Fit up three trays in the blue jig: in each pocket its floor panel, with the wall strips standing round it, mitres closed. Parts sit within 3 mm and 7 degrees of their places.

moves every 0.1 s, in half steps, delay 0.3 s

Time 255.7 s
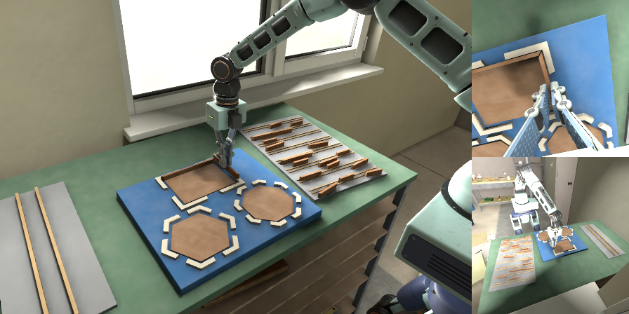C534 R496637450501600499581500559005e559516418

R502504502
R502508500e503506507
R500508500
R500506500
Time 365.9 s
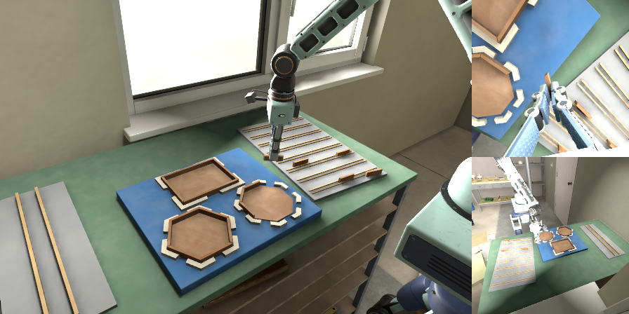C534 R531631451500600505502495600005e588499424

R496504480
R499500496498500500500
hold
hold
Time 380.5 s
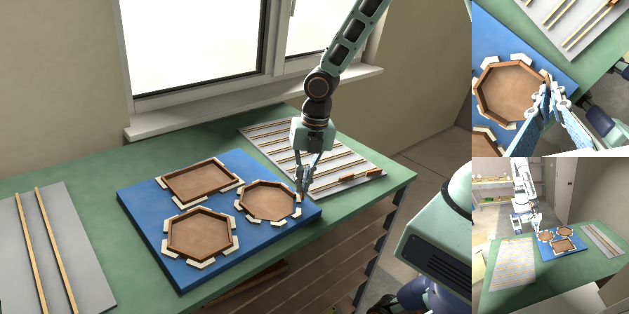C534 R547633420500600500600500500005e581484401

R498500500
hold
R500500500
hold
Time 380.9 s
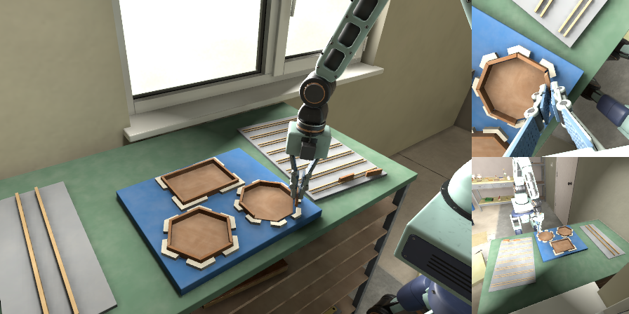C534 R544634415500600500599500485005e577484398

R500502500
R500506498498500498500
R500512498
R500518500
R498518502500498500500
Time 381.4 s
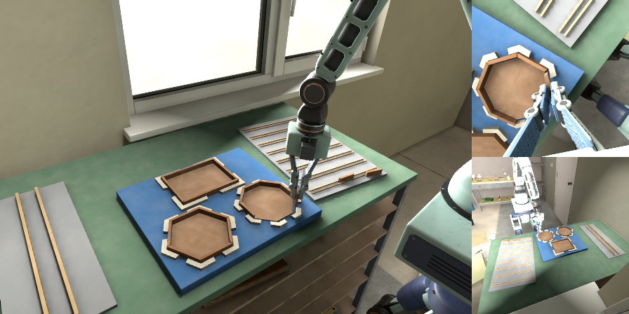C534 R544634415500600500599500485005e577484398

R498516502
R500514502
R502506502
R502502500
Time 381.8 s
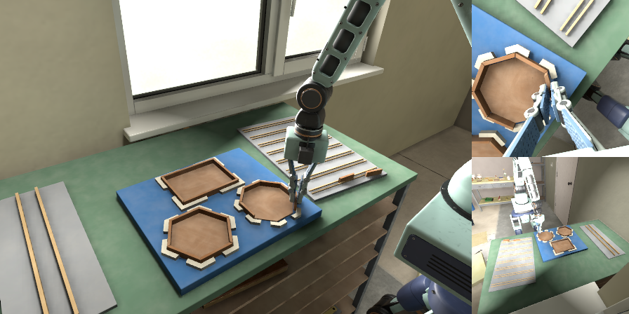C534 R543638415500600499599500486005e575487400

R502506500
R500508500
R500506500
hold
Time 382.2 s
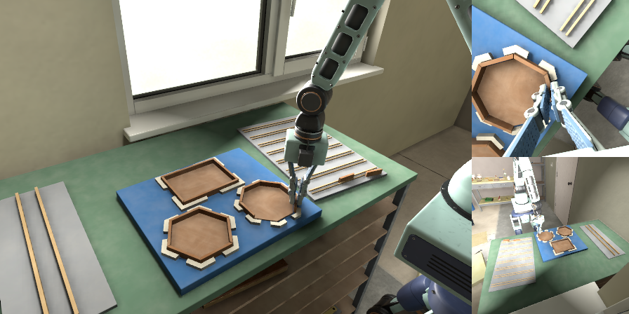C534 R544639415500600499599500486005e573488401

hold
R500502498500500500511
hold
hold
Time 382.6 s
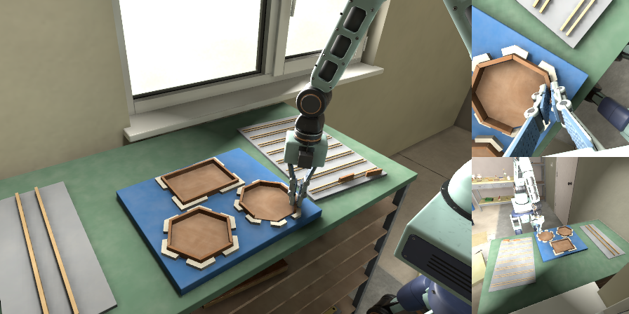C534 R544640415500600499599500486005e572489401

hold
R500498500
R500494500
R500488502
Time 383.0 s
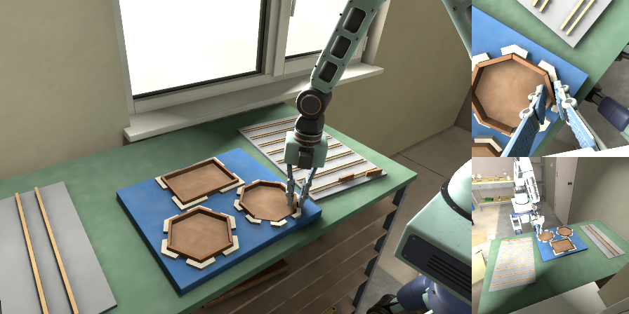C534 R544641415500600499599500486017e572489401

R505480503500502500500
R510472508500506500500
R527472521500516500500
R546476536500528500500
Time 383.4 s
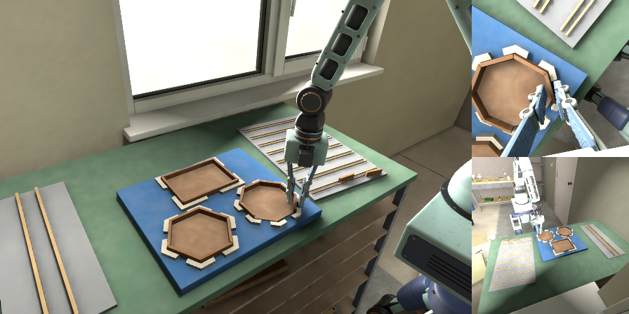C534 R544639415500600499599500486017e573488401

R565484553500538500500
R580490566500546500500
R587496569500550500500
R589500570500552500500e549502531
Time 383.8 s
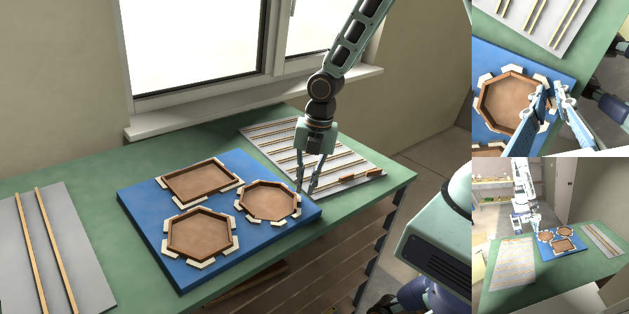C534 R551633421500600499595500470017e580484400

R589506572500552500500e546508536
R589514570500552498500e536514538
R577522562502546498500e528520539
R565526553502538500500e522522539
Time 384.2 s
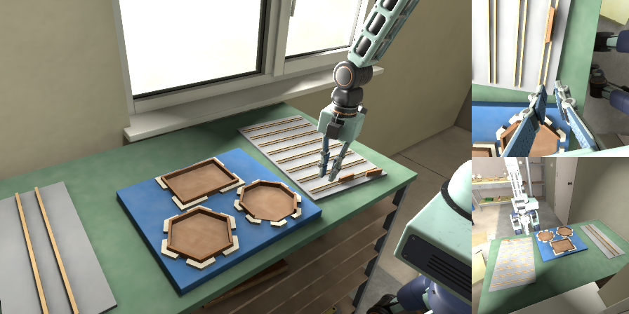C534 R570633436499600499577500436017e591483406

R548524538502528500500e514520530
R529516521502516498500
R512506510502508498500
hold
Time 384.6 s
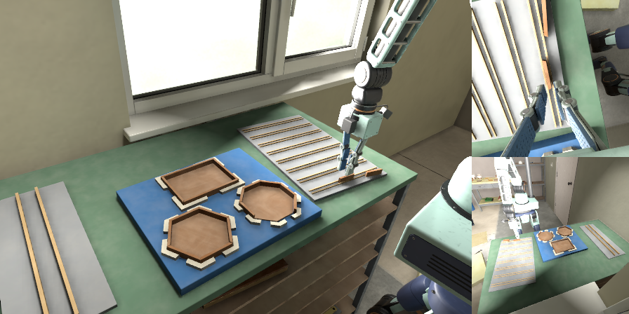C534 R586637449499600499552500415017e599487415

hold
R500500500
hold
R500508500
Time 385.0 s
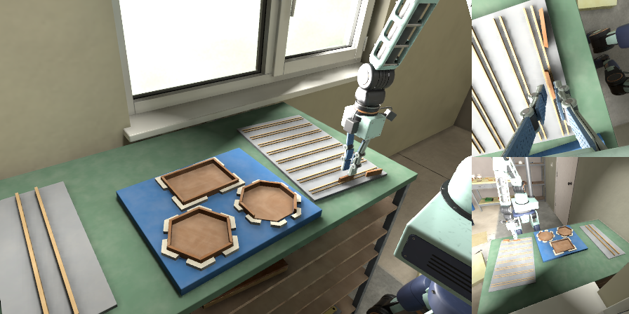C534 R589639451499600499547500412017e600489417

R500522500
R500526500
R500522500
R500514500500498500483
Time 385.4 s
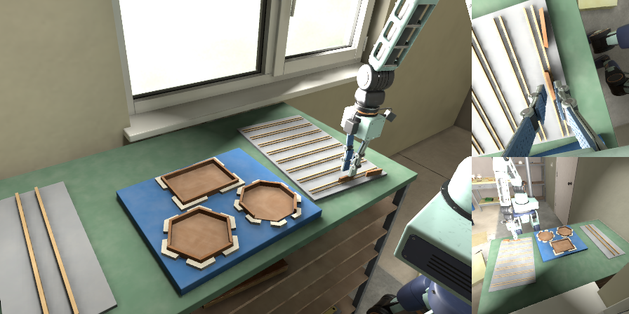C534 R589640451500600499547500412017e599489418

R500506500
hold
hold
hold
